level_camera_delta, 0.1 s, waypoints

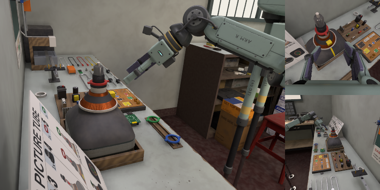R -18 206 659, -69 71 12, 17 1 99, 69. Base. Camera 1209, 3 38 93, 100 -8 0

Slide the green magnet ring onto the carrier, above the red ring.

R545559566500501499500 B500500500
